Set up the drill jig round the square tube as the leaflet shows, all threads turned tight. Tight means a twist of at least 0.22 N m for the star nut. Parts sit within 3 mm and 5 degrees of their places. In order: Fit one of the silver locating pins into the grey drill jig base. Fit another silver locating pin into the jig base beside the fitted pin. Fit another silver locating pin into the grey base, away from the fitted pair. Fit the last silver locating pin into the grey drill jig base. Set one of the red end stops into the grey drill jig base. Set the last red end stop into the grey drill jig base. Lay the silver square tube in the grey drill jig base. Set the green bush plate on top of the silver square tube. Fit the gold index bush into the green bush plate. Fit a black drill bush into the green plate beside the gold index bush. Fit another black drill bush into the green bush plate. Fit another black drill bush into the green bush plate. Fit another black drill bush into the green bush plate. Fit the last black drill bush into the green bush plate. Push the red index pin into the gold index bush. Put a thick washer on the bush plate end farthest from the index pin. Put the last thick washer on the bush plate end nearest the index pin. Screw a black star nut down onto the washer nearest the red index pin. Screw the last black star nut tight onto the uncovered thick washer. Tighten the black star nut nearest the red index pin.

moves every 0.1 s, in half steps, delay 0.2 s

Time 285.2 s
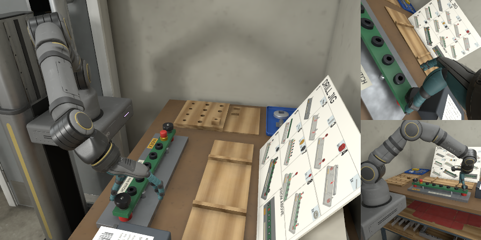C528 R473613375500600500600500505081t509481599i520588605m506590606e418532435

R539502470t501512504
R524502463t496512504
R507500462t493510503
R489502466t491505502
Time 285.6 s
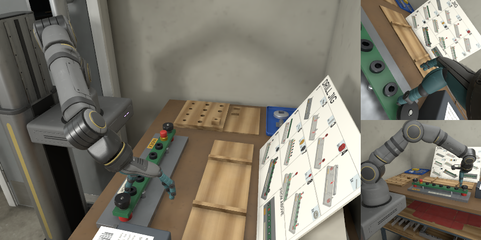C528 R479613374500600500600500504081t526487602i520588605m506590606e421535433

R475500477t492501500
R463500491t491498499
R455500505t491494498
R455500518t493490498
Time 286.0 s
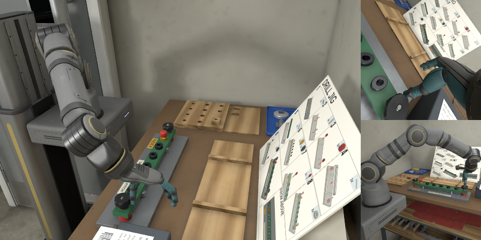C528 R479613368500600500600500504075t519501606i520588605m506590606e422539431

R461502530t499486498
R464498530t504484497
R464494520t509483497
R471492510t514488498
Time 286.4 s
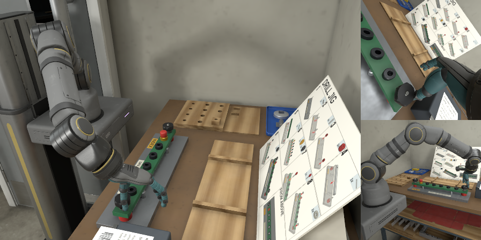C528 R473614369500600500600500505072t499505604i520588605m506590606e419536432

Rt511494499
Rt507500502
R497498500t503503503
Rt501504502
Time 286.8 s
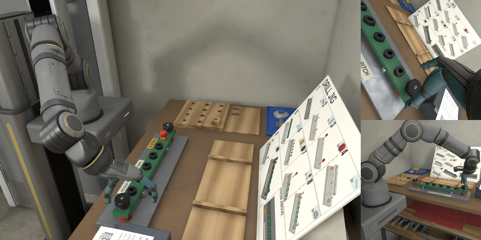C528 R468613371500600500600500505081t510487601i520588605m506590606e416534433

Rt500502501
hold
R510502500
R522506502
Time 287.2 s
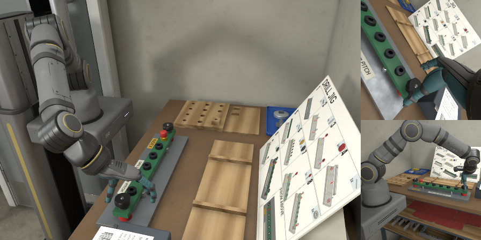C528 R468613371500600500600500504081t513490603i520588605m506590606e416533434

R528506509
R528504522
R530502529
R537502527t501505502
